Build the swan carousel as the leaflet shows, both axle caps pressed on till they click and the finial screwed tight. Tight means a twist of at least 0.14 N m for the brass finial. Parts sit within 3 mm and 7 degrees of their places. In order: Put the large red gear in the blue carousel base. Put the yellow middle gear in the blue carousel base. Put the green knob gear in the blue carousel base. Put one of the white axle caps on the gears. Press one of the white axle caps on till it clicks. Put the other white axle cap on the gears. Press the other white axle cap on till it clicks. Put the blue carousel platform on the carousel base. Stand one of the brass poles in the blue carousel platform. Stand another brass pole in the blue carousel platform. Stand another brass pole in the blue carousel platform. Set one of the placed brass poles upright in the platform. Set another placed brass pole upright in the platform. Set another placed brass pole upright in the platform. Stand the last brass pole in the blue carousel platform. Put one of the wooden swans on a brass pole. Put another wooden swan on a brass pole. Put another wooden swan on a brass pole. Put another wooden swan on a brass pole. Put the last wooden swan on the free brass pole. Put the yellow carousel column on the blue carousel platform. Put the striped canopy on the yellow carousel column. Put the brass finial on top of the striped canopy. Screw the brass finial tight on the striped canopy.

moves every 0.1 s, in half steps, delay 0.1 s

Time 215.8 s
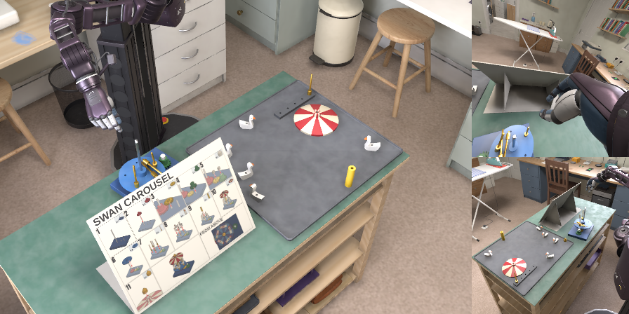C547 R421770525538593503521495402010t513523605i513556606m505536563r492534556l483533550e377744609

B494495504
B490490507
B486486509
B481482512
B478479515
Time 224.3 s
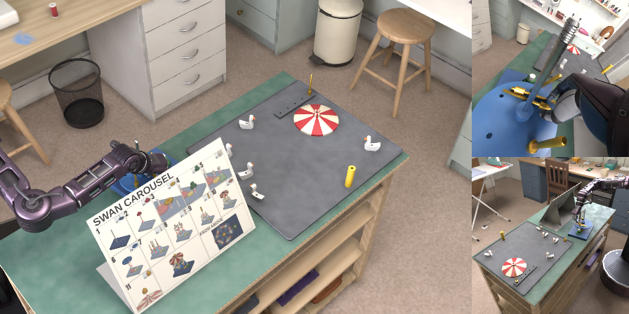C547 R438830535487597520584500554010t513523605i513556606m505536563r492534556l483533550e375787467

R496504499
R498502498
R498502500
hold
hold
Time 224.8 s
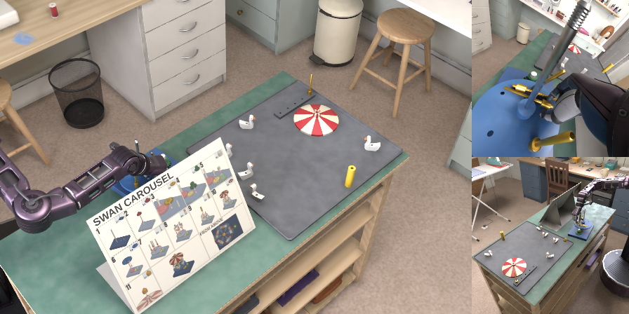C547 R438831535487597520584500554010t513523605i513556606m505536563r492534556l483533550e375788467

hold
hold
R496500501
hold
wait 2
R498500500
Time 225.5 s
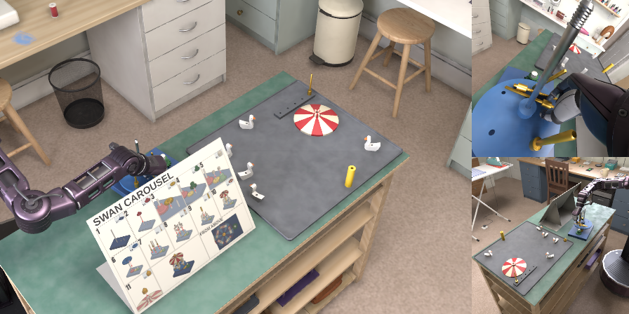C547 R437831535487597520584500554010t513523605i513556606m505536563r492534556l483533550e375788467

Rt500506500i500494500
hold
Rt500506500i501494500
Ri501495500
Rt500507498i501492498m500500499r500500499
